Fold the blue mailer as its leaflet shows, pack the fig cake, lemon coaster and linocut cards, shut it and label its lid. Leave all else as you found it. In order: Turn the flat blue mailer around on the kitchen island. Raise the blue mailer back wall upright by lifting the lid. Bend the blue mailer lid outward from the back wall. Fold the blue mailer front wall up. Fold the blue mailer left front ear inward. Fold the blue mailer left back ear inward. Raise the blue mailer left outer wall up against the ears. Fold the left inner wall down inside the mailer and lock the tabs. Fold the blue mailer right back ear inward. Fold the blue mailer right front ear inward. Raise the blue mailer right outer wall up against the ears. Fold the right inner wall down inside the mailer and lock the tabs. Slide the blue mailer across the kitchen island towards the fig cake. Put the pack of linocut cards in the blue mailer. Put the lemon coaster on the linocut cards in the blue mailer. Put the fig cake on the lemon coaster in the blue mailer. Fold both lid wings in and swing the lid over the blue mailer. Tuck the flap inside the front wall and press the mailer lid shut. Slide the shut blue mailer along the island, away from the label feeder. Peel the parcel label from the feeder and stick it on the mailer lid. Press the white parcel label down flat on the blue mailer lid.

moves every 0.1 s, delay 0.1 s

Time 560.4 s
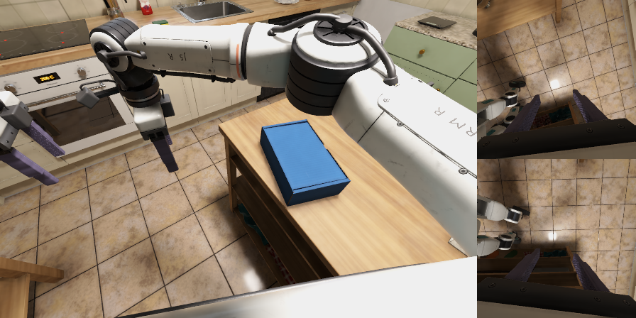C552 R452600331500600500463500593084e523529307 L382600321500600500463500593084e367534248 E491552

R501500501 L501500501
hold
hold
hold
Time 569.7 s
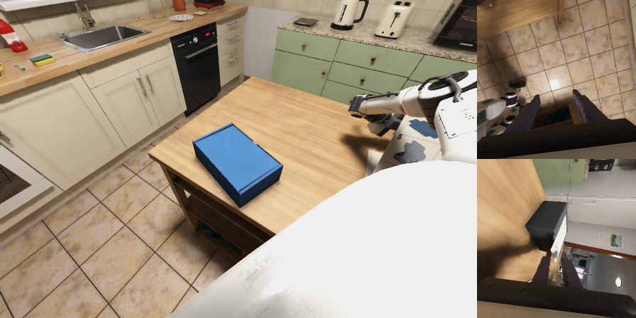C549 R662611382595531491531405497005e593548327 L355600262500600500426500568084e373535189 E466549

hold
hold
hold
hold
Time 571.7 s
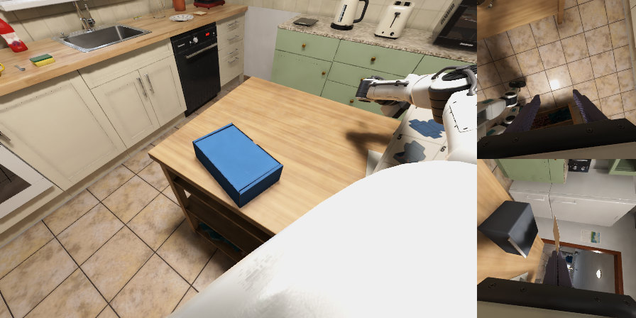C549 R667588387598515490514401498000e595545326 L355601262500600500426500568084e373535189 E466549

R500501500
hold
hold
R500500500
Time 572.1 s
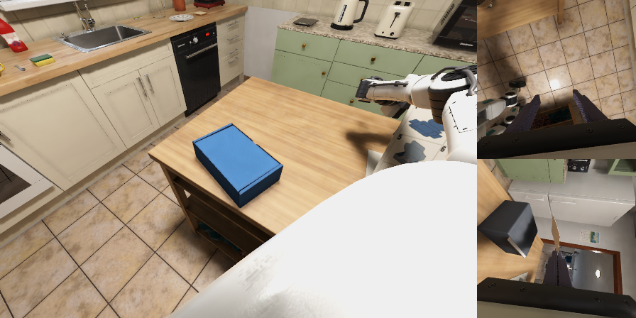C549 R667588386599514490514401498000e595545326 L355601262500600500426500568084e373535189 E466549

hold
hold
R496501517500493500500 L511499508502502500460
R491501535500485500500 L523499516503505500460
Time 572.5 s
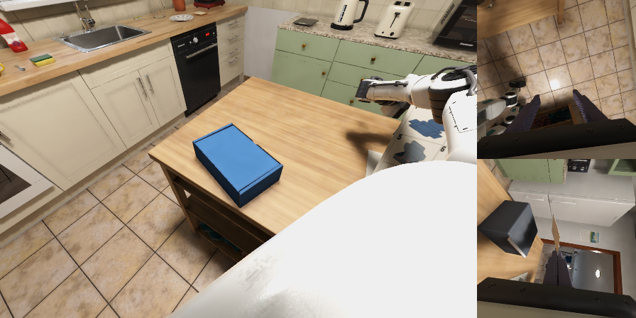C549 R667588389599514494514401499000e595545326 L357600264500600501427499568084e373535190 E466549

R483503550500479501500 L533499523504507500460
R476503559500475501500 L539498528505508499460
R468503562500472500500 L542498530506509499460
R463503560500472500500e498496502 L542498530506509500460e500498516
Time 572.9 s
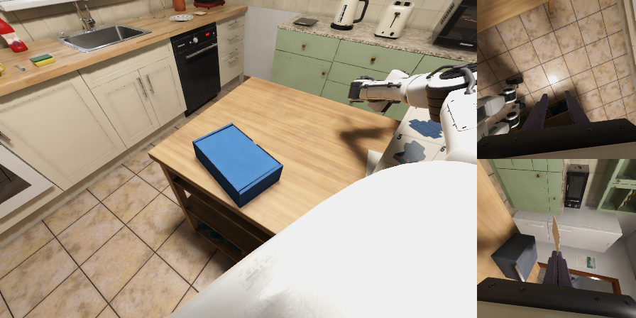C549 R657589413595514529514401504000e594545327 L373600275501600508436494577042e373536194 E466549

R457503556500472500500e499495501 L542497530506509500460e500497517
R451503553500471501500e501495500 L542497530506509500480e502498520
R447504547500472501500 L542498530506509500500e502499522
R443504542500472500500 L542498530506509500500
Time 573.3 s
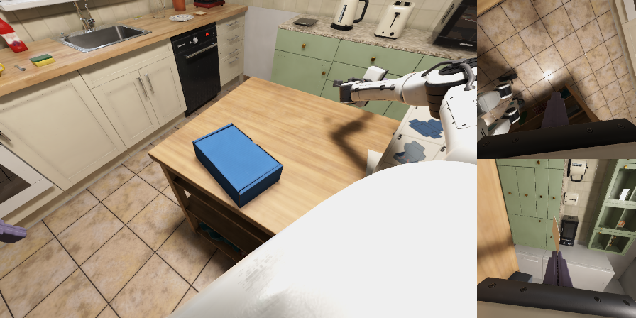C549 R635591436574515565511401510000e593543328 L392599289502599517447487584000e374534204 E466549

R439503537499472500500 L542498530506508501500
R436503531499472500500 L542498529506508501500
R433503523500472501500 L542497529506509501500
R430503516500472501500 L542497530507509501500e509498529
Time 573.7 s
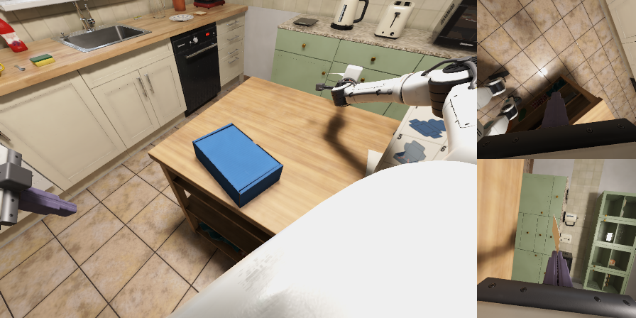C549 R607592450541516590506401515000e594542327 L411597302503597525459478589000e376535217 E466549

R428502510500472500500 L542497530507509501500e511497530
R427503503500472500500 L542497530507508502500e513498531
R427503494500472500500 L542498530506508502500
R427503487499472500500 L541498530506508502500
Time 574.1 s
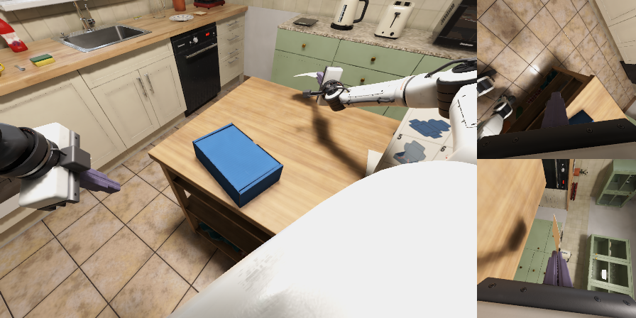C549 R575593451501517599499401517000e596542325 L429596315504594534471469591000e383534232 E466549

R428502480499472500500 L542498530507508502500
R430503472500472500500 L542498529507509502500
R433503464500472501500 L542497529507508503500e524498530
R436503458500472501500 L542497530507508503500e527498530
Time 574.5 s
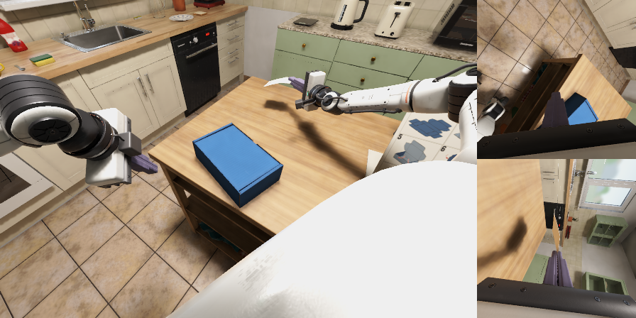C549 R544595439460518590493402516000e600543322 L448595328505591542484459590000e393534246 E466549

R439502451500471500500 L542497530506508503500e528500528
R442503444499471500500 L541498529506508503500e531500527
R447503437499472500500 L542497529507508503500e533499525
R453504432500472500500 L541498529507508504500e533499522
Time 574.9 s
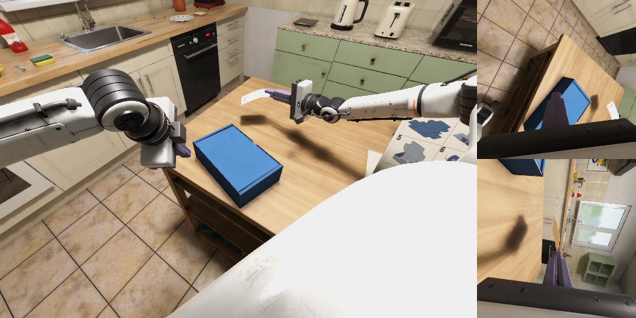C549 R519596416427519566486402512000e603542319 L467594342506587549498451587000e407533258 E466549

R459502427500471500500 L538497527507507504500
R465503424499471500500 L534498524506506503500
R473503426499473500500 L526499519505504502500
R480502432499476501500 L518499513503503501500
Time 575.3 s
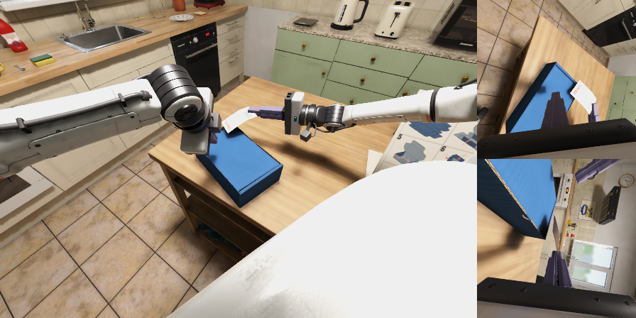C549 R503597384407519532481402506000e607541316 L481594352506583556508444582000e420534266 E466549

R488502445499481501500 L509499506502502501500
R493501460500486500500 L502499502
R497501478500492500500
R499500493
